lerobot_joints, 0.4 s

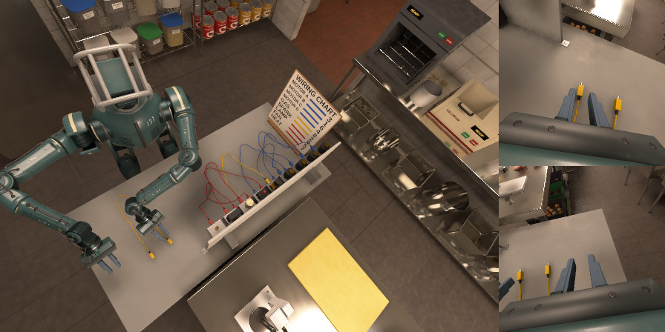R joints 117 59 -124 102 69 -37 44, 603 -291 120, 72 16 -67, 21 -98 0, 24. L joints 94 -11 -106 70 54 -89 108, 562 -78 62, 68 27 -68, 38 -93 0, 24. Torso joints 332. Base. Camera 781 0 1267, -27 34 -90, 47 86 19
{"right_j1.pos": 116.5, "right_j2.pos": 59.3, "right_j3.pos": -123.9, "right_j4.pos": 102.2, "right_j5.pos": 69.0, "right_j6.pos": -36.8, "right_j7.pos": 44.4, "right_grip.pos": 22, "left_j1.pos": 94.2, "left_j2.pos": -11.4, "left_j3.pos": -105.7, "left_j4.pos": 70.1, "left_j5.pos": 54.1, "left_j6.pos": -88.8, "left_j7.pos": 108.4, "left_grip.pos": 22, "t1.pos": 332.0, "forward.pos": 0.0, "left.pos": 0.0, "turn_left.pos": 0.0}

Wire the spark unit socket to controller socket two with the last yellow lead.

{"right_j1.pos": 116.6, "right_j2.pos": 59.4, "right_j3.pos": -123.9, "right_j4.pos": 102.3, "right_j5.pos": 68.9, "right_j6.pos": -36.8, "right_j7.pos": 44.4, "right_grip.pos": 22, "left_j1.pos": 91.0, "left_j2.pos": -11.6, "left_j3.pos": -107.4, "left_j4.pos": 65.4, "left_j5.pos": 51.9, "left_j6.pos": -85.3, "left_j7.pos": 107.0, "left_grip.pos": 22, "t1.pos": 332.0, "forward.pos": 0.0, "left.pos": 0.0, "turn_left.pos": 0.0}
